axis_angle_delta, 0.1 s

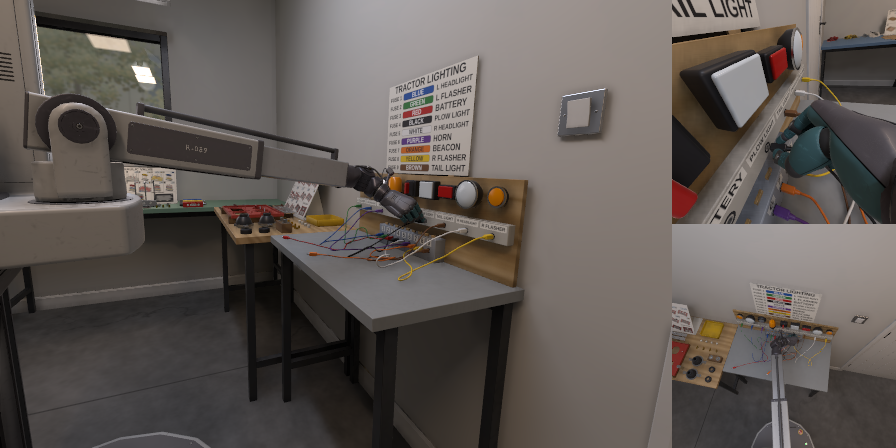R 924 -63 909, 70 -12 -70, -16 -99 1, 0, tips 16 40 121, 20 60 122, 7 32 70, -8 29 64, -17 31 57. Base. Camera 88 -805 1074, 56 81 -17, 83 -56 2

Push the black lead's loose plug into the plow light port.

position: 0.9 0.2 -0.1; rotation: -0.01 -0.43 0.90 0.2; thumb: 0.6 1.9 -0.9; index: -0.1 -1.9 -0.7; middle: 0.0 0.0 0.0; ring: 0.0 0.0 -0.1; little: 0.0 0.0 0.1
base: 0.0 0.0 0.0
